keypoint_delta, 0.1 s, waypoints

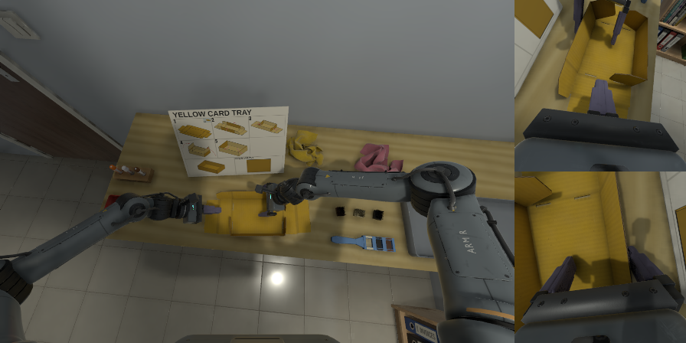R 21 827 186, -47 88 3, -1 -4 100, 94. L -154 781 143, 76 64 7, 9 0 -100, 0. Base. Head 0 69. Camera 1628, 0 93 36, 100 0 0

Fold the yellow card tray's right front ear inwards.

R501504498498500509501497499 L490491560501500497500500506 B500500500 E501500
